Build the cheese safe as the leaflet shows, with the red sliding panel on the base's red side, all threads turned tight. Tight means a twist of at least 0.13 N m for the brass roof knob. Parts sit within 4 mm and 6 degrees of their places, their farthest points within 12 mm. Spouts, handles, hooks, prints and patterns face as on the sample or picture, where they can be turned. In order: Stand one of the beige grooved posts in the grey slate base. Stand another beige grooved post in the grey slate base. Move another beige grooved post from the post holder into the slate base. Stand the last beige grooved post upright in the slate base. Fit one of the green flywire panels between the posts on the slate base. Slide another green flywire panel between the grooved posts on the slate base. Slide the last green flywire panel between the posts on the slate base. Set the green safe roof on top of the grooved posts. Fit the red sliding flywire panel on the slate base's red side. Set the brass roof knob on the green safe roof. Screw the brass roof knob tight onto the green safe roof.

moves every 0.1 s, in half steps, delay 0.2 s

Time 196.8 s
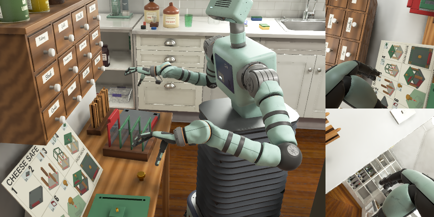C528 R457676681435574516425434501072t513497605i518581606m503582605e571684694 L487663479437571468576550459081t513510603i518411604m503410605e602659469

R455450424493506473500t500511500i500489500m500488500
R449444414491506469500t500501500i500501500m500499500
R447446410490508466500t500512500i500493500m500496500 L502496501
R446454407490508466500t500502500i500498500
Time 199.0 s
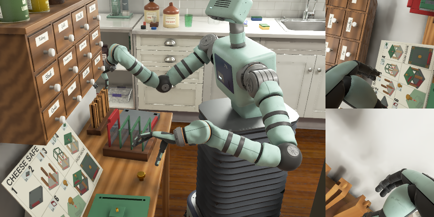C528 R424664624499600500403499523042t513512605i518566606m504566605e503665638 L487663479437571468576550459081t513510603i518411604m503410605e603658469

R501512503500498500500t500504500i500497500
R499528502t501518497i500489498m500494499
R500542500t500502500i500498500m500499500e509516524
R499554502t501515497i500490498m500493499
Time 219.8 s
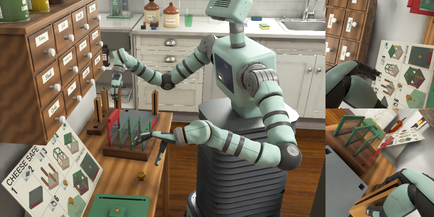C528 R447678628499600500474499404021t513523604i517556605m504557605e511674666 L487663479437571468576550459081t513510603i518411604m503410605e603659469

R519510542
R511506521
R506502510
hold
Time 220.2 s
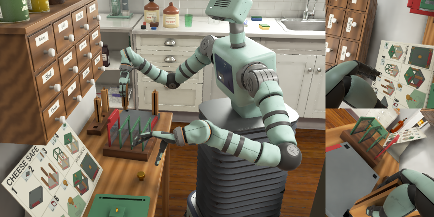C528 R453681640500600500474500404021t513523604i517556605m504557605e516676673 L487663479437571468576550459081t513510603i518411604m503410605e602659469

R502498501
hold
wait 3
R501496498
hold
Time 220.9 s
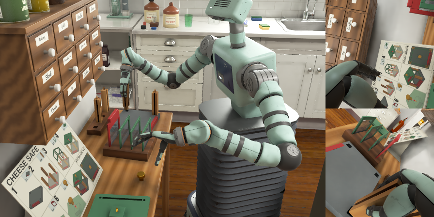C528 R453681640500600500474500403021t513523604i517556605m504557605e517676674 L487663479437571468576550459081t513510603i518411604m503410605e602659469

hold
hold
R502498501500502500500
R501500498503502499500
R501504498
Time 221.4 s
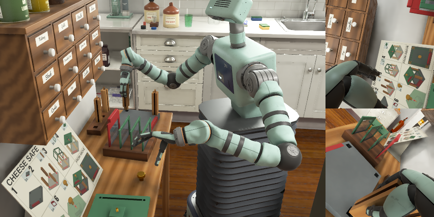C528 R453681640500600500473500404021t513523604i517556605m504557605e517676673 L487663479437571468576550459081t513510603i518411604m503410605e602659469

R502506501503502499500
R502508501
R502510501500500500500
R502512501
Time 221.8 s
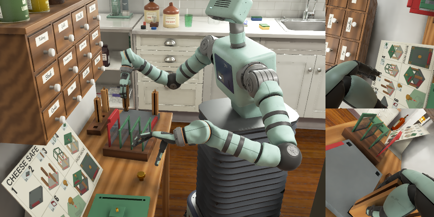C528 R453684640501600502472502404021t513523604i517556605m504557605e517677673 L487663479437571468576550459081t513510603i518411604m503410605e602659469

R502516501
R502522501
R502526501e509514482
R501528503e510516480
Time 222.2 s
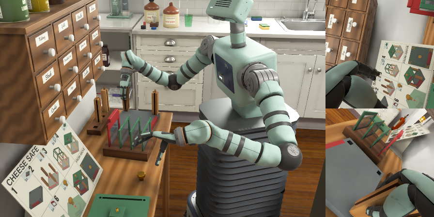C528 R453686639501600502472502404021t513522604i517556605m504557604e518678671 L487663479437570468576550459081t513510603i518411604m503410605e602659469

R501528503
R501526503
R501522503
R501522503
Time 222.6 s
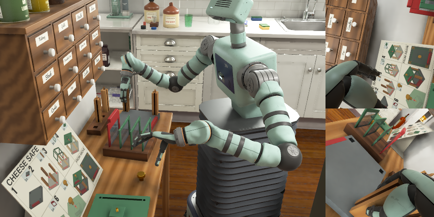C528 R453688639500600502472502404021t513522604i517556605m504557604e519679669 L488663479437570468576550459081t513510603i518411604m503410605e602659469

R501520503
R501514503
R501508503
R501502503
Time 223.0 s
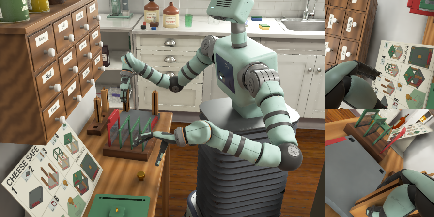C528 R453688639501600502472502404021t513522604i517556605m504556604e519679669 L487663479437571468576550459081t513510603i518411604m503410605e602659469

R502498504
hold
hold
R503496502
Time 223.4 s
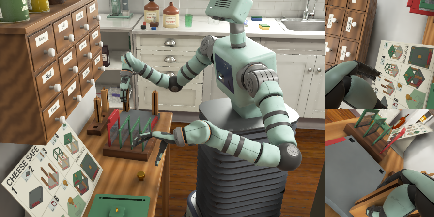C528 R453688640501600502472502404021t513522604i517556605m504557604e519679670 L487663479437571468576550459081t513510603i518411604m503410605e602659469

hold
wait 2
R502498501t504534484i500476490m500488496
Rt501515495i500490497m500495498
Rt500499500i501500500m500501500
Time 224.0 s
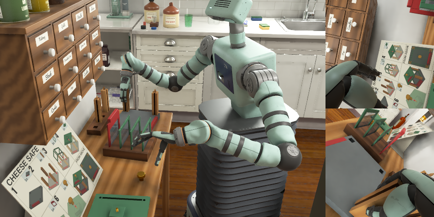C528 R453688640501600502472502404021t513522604i516556605m504557604e519679670 L487663479437571468576550459081t513510603i518411604m503410605e602659469

R499498502t500499500i502501500
R499496502t500499500i501501500m500502500
R502494501t500499500i501502500m500502500
R502486501t500496500i501504500m500504500
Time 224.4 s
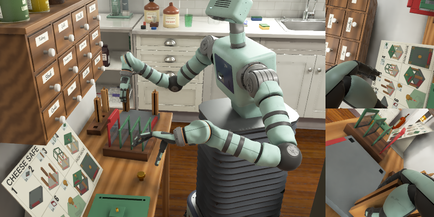C528 R453688640501600502472502404027t513519604i516558605m504559605e518679670 L487663479437571468576550459081t513510603i518411604m503410605e602659469

R502474501t500490500i501510500m500509500
R502456501500502500500t500492500i500507500m500507500
R501438503500506500500t500496500i500504500m500504500
R498432503500512500500e474470520
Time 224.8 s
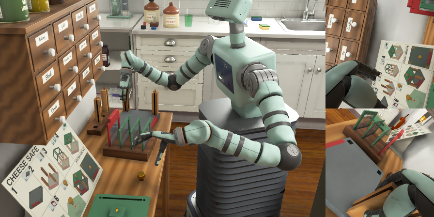C528 R453683640501600502472502404041t513512604i517566605m503566605e517676673 L487663479437571468576550459081t513510603i518411604m503410605e602659469

R493436503498522499500e479474511
R489450503497532501500e487484506
R488468504499540502500e496496500
R486480503499546502500e499504495
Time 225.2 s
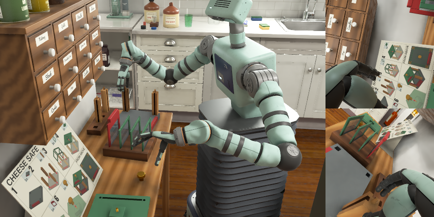C528 R451669640501600501453502412042t513511604i517566605m503567605e512670677 L487663479437571468576550459081t513510603i518411604m503410605e602659469

R485482505499550502500e499504490
R485484505500550500500e499502490
R484486504500550500500e496500491
R483488501499548502500e494500487
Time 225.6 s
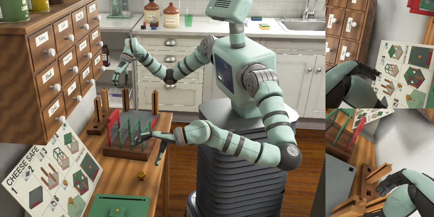C528 R447666641501600501427501432042t513511604i517566605m503567605e512671676 L487663479437571468576550459081t513510603i518411604m503410605e602659469

R478488501499548502500e490498485
R473490498499550502500e485494479
R468494495502550501500e481494473
R460496493502548501500
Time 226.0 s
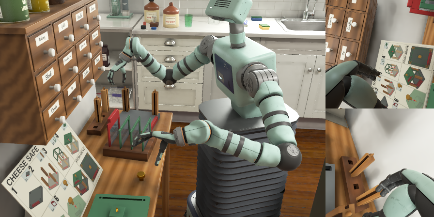C528 R442664641501600499406501465042t513511604i517566605m503567605e510670673 L487663479437571468576550459081t513510603i518411604m503410605e602659469

R455500489501548503500
R455502489501548503500
R458502492500546500500
R465504493500538500500
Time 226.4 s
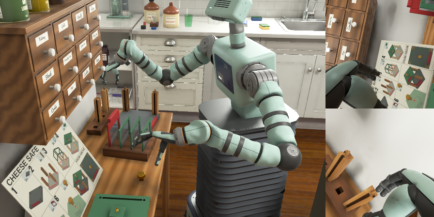C528 R432664639500600500400500502042t513511604i517566605m503567605e505667666 L487663479437571468576550459081t513510603i518411604m503410605e602659469

R475508495501528503500
R485508498501516503500
R494508499500508500500
hold
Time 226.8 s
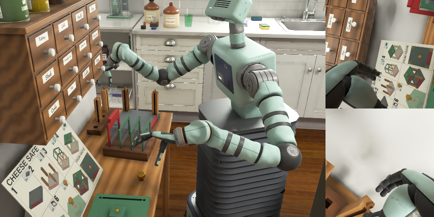C528 R425666637500600500403500524042t513511604i517566605m503567605e502665660 L487663479437571468576550459081t513510603i518411604m503410605e602659469

hold
hold
R501502503t500505500i500496500m500496500
R501512503t500511499i500494499m500497500
R503524502502500501500t500502500i500498500m500499500
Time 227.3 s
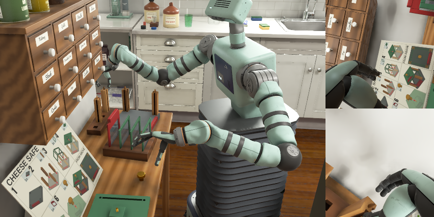C528 R425668637500600500403500525041t513512604i517566605m503566605e502665660 L487663479437571468576550459081t513510603i518411604m503410605e602659469

R504536500t500505499i500497500m500499500
R502546501499500502500t501517496i500489498m500494499
R502552501t500502500i500499500m500500501
R502552501t499495501i501503501m500500501
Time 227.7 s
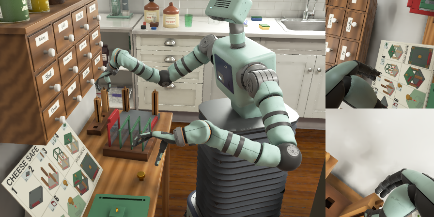C528 R425676637499600500403499525027t513521603i517559605m504563604e505668662 L487663479437571468576550459081t513510603i518411604m503410605e602659469

R502554501t499492502i501504501
R502540501t500494501
R502522501t500498500i500501500
R503508502
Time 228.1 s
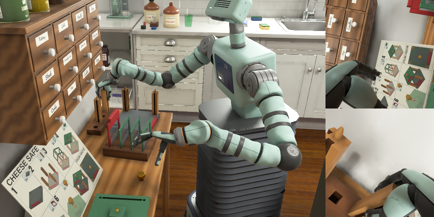C528 R425687637499600500403499525034t512516605i518563606m503563605e508672664 L487663479437571468576550459081t513510603i518411604m503410605e602659469

Ri500499500
hold
hold
Rt500503500i500497500m500497500
Rt500505500i500494500m500495500
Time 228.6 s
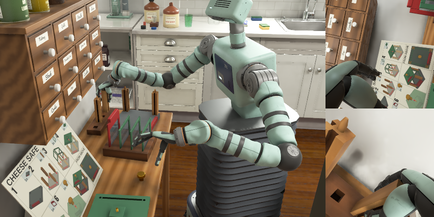C528 R425688637499600500403499525034t513516604i518562606m503563605e509672665 L487663479437571468576550459081t513510603i518411604m503410605e602659469

Rm500495500
Rt500499500i500494500m500495500
Ri500499500m500494500
Rt501508499i499494499m500497499
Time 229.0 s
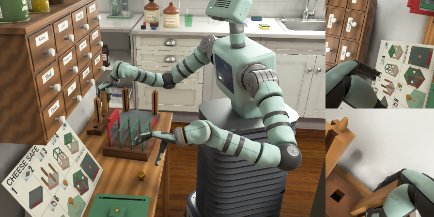C528 R425688637499600500403499525026t513519605i518558606m504558606e509672665 L487663479437571468576550459081t513510603i518411604m503410605e602659469

Rt502526492i499485495m500494497
Rt504538483i499475489m500489494
R502498501t505539480i499473487m500487494
R501492503t505539480i500472487m501486494
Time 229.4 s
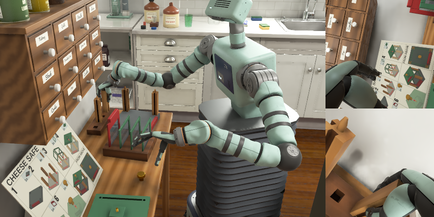C528 R425688637499600500403499525022t513521604i516556605m503556605e509672665 L487663479437571468576550459081t513510603i518411604m503410605e602659469

R501482503t504536481
R502466501
R504454498500498500500
R511446493500492500500e486484496
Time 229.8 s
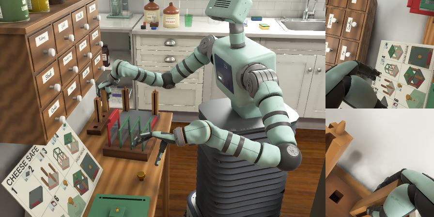C528 R425685637499600500403499525016t512526603i518554605m504554604e508671664 L487663479437571468576550459081t513510603i518411604m503410605e602659469

R519448488500486500500
R531460479500478500500
R543474467500468500500
R551490461500460500500
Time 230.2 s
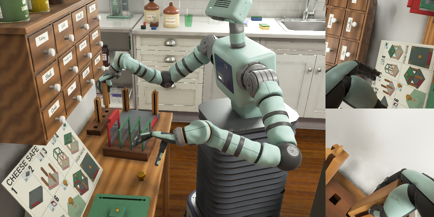C528 R430674633499600500401499511016t512526603i518554605m504554604e507670663 L487663479437571468576550459081t513510603i518411604m503410605e603659469

R558500458500456500500
R559504456498454499500
R560504454498454499500
R560506454500454500500
